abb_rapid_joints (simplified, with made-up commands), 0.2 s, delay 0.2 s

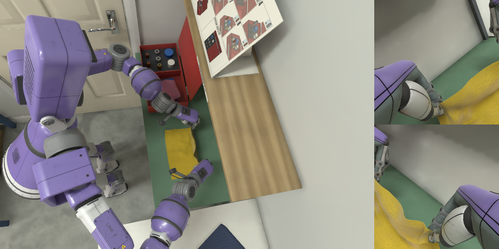R joints 103 83 -102 117 37 -21 63, 501 -288 97, 22 24 -94, 96 14 26, 0, tips 14 40 125, 21 52 126, 3 50 127, -13 47 121. L joints 91 20 -83 100 27 -56 60, 546 -104 97, 18 -20 -96, -83 49 -26, 0, tips 15 -44 124, 22 -51 126, 6 -48 125, -13 -47 121. Torso joints 422. Base. Camera 259 -389 1113, 24 28 -93, 89 -43 11
T_ROB_R: MoveAbsJ [103.3,82.9,-101.9,116.7,36.5,-20.8,62.7], v10, fine, tool0;
T_ROB_R: g_MoveTo 0.0;
T_ROB_R: Set_thumb [14.4,40.4,124.9];
T_ROB_R: Set_index [21.0,51.6,125.7];
T_ROB_R: Set_middle [3.2,49.9,126.8];
T_ROB_R: Set_ring [-12.6,46.9,121.2];
T_ROB_L: MoveAbsJ [91.4,20.3,-82.5,99.6,26.5,-55.9,59.8], v10, fine, tool0;
T_ROB_L: g_MoveTo 0.0;
T_ROB_L: Set_thumb [14.6,-44.2,124.2];
T_ROB_L: Set_index [21.6,-50.7,125.8];
T_ROB_L: Set_middle [5.5,-47.7,124.5];
T_ROB_L: Set_ring [-12.8,-47.1,121.2];
Set_torso [421.9];
Set_base [0.0,0.0,0.0];

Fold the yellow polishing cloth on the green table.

T_ROB_R: MoveAbsJ [91.8,87.7,-97.8,124.1,-1.5,-20.1,94.5], v300, fine, tool0;
T_ROB_R: g_MoveTo 0.1;
T_ROB_R: Set_thumb [20.8,82.1,100.8];
T_ROB_R: Set_index [18.9,26.3,113.0];
T_ROB_R: Set_middle [5.8,34.7,117.6];
T_ROB_R: Set_ring [-12.6,46.8,121.1];
T_ROB_L: MoveAbsJ [84.2,25.4,-82.1,110.6,12.4,-57.3,65.8], v300, fine, tool0;
T_ROB_L: Set_thumb [21.2,-82.4,100.8];
T_ROB_L: Set_index [18.4,-24.5,112.7];
T_ROB_L: Set_middle [4.9,-37.1,118.5];
Set_base [0.0,-0.2,0.0];
